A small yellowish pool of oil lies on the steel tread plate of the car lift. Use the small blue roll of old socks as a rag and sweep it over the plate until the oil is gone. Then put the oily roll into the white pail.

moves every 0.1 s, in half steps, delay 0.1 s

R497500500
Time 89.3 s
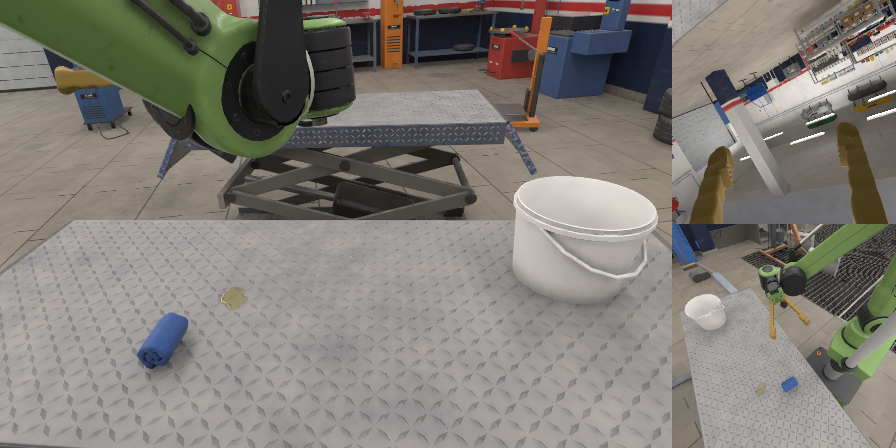C529 R432524376406506533467473410096e416448264

R496504501502498496500
R493512500506496491500
R488524501511492484500
R484536502516488478500
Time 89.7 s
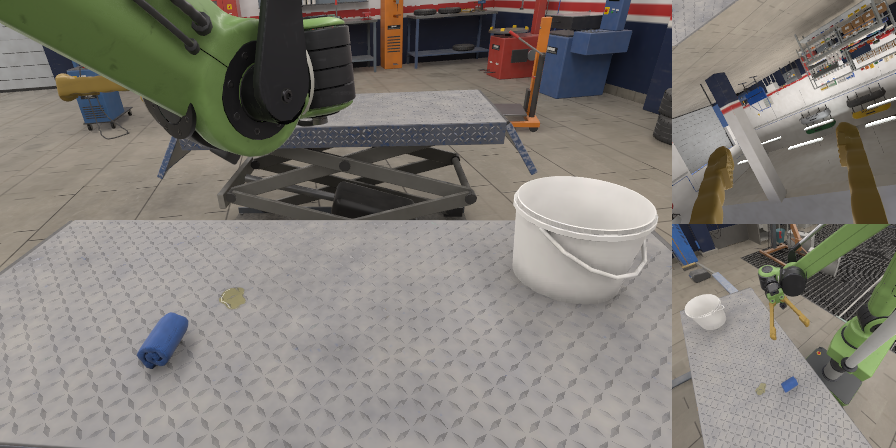C529 R431527376405511530468479408096e416448265

R482542503521486474500
R481544502521484471500
R482546503521484471500
R484546502519484473500
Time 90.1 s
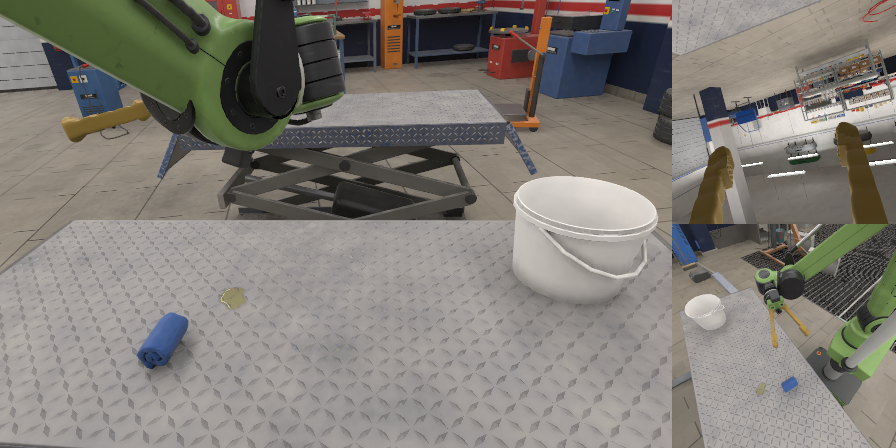C529 R428536377406525522477499403096e417448268

R487546500519482473500
R489546498519482473500
R489546498519480473500
R490544497519480473500
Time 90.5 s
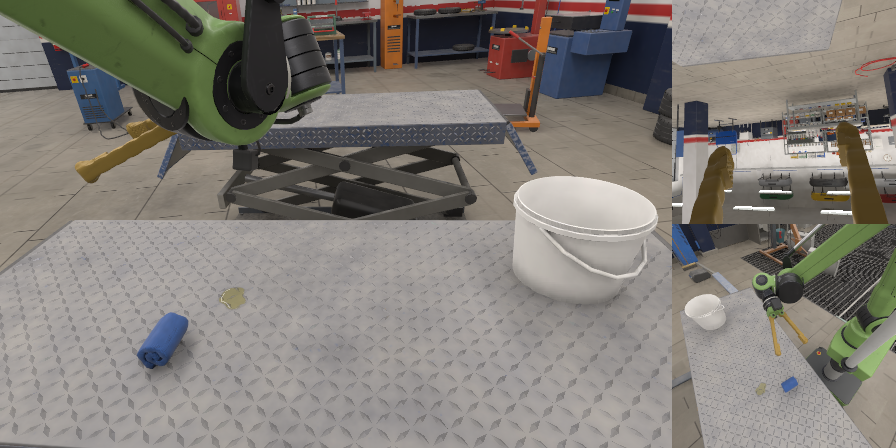C529 R426547376409540515492517402096e417448270

R490544497518480474500
R492544496518480474500
R492546496518478474500
R492546496518478474500
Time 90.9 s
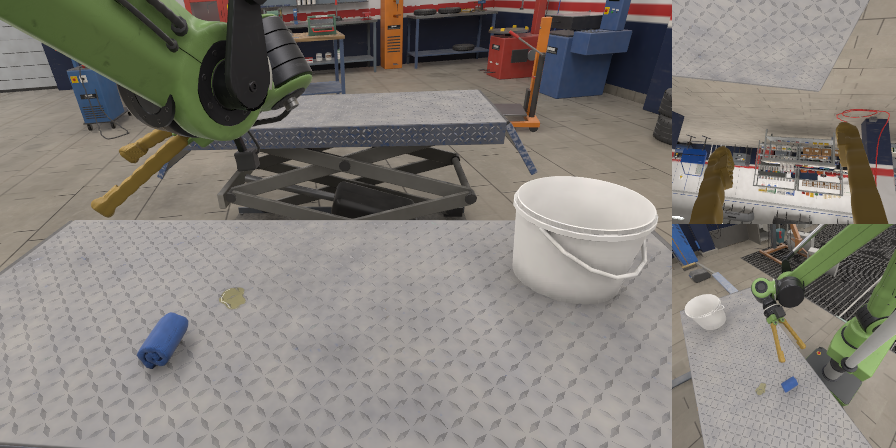C529 R425557376416554508511530405096e416448270

R493546498518478474500
R493544498518478474500
R493544498519478475500
R493544498521480474500
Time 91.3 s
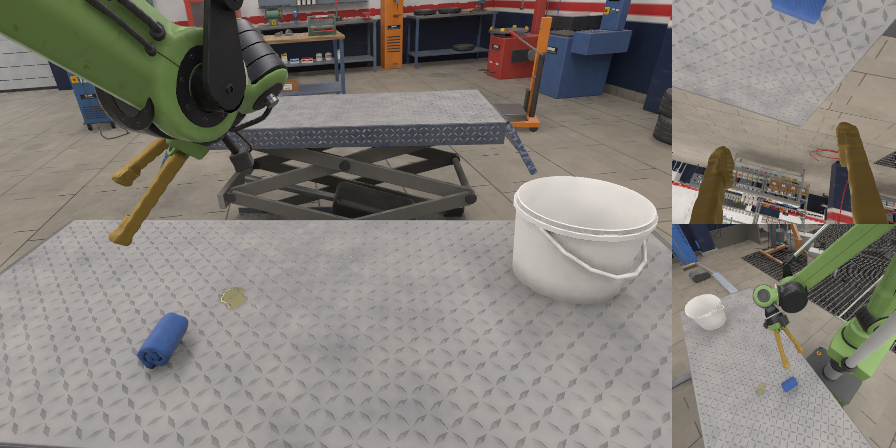C529 R424567375427568503532539414096e415448271

R493544498519480473500
R493544498518480474500
R494544499518478474500
R493544498519478475500
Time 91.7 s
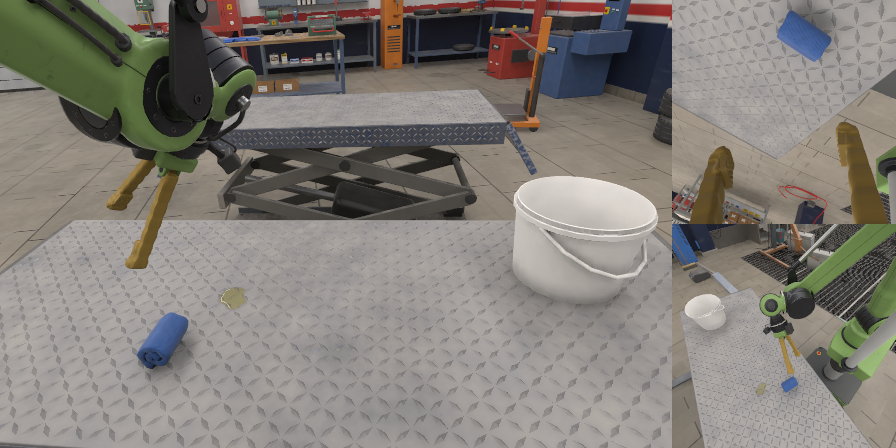C529 R423577375440580503552543426096e412448269

R490542497519478475500
R494544499518480474500
R493544498519480473500
R494542499521478474500
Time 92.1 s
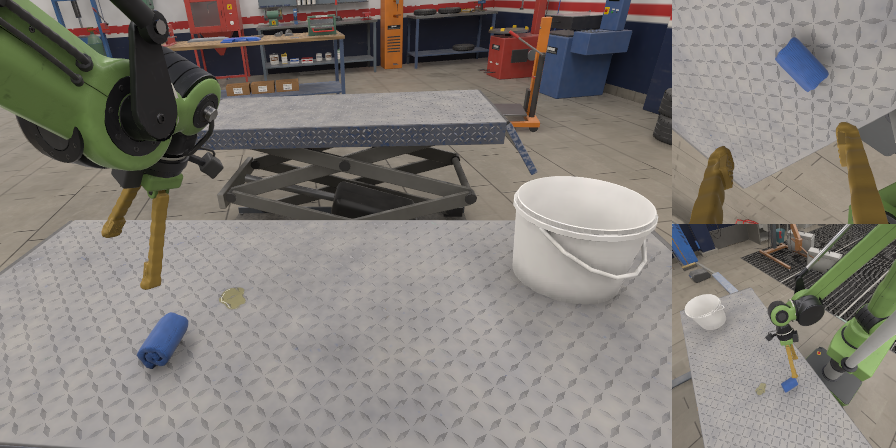C529 R422587374455589507571541442096e410448267

R493542498519478475500
R494542499518480474500
R494544499518480474500
R493542500519478475500
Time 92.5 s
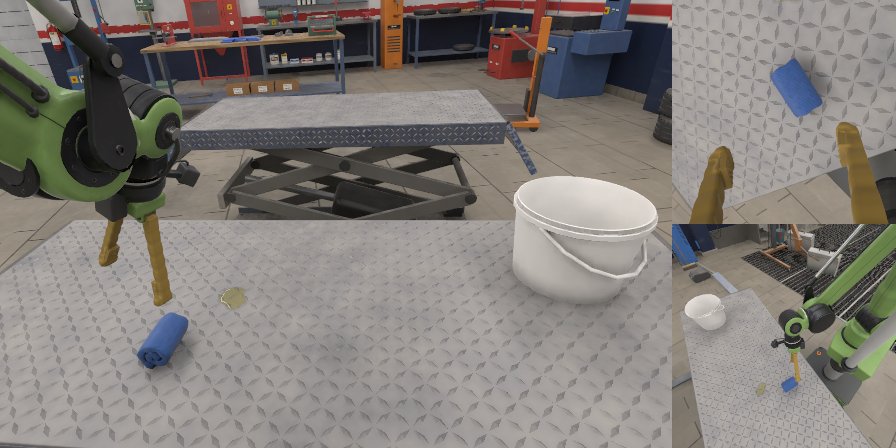C529 R421596374470594514585533460096e409447266

R494542502519478475500
R495540504519478475500
R495540506519480475500
R496538508519480475500
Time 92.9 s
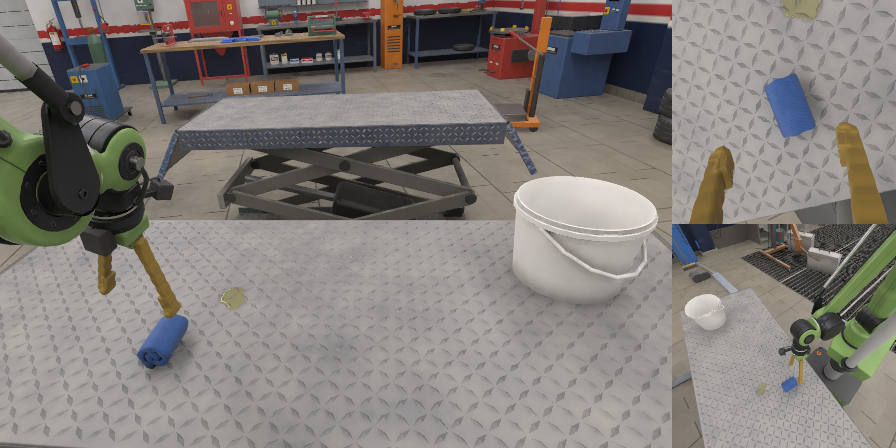C529 R420607375486596525596519480096e408448268

R496532508516482478500
R496524508512486483500
R496514505507490490500
hold
